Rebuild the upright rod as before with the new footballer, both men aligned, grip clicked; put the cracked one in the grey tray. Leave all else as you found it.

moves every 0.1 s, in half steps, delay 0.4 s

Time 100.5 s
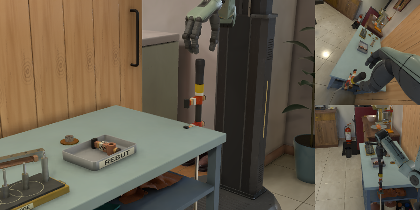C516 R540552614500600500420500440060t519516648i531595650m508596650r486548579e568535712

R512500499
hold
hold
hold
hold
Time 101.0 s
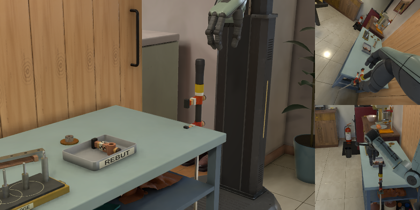C516 R557550611499600500420500440060t519516648i531595650m508596650r486548579e572534708

hold
hold
hold
hold
hold
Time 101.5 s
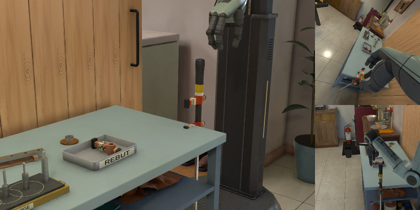C516 R557550611500600500420500440060t519516648i531595650m508596650r486548579e572534708

hold
hold
hold
hold
hold
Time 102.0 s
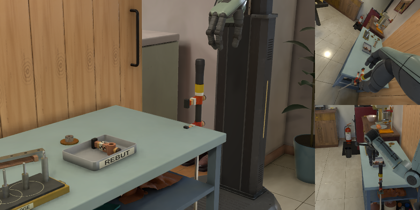C516 R557550611500600500420500440060t519516648i531595650m508596650r486548579e572534708

hold
hold
hold
hold
hold
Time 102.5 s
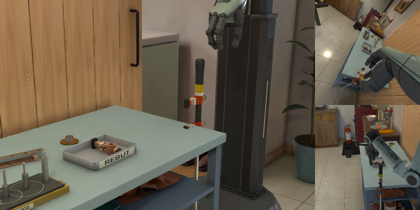C516 R557550611500600500420500440060t519516648i531595650m508596650r486548579e572534708

done
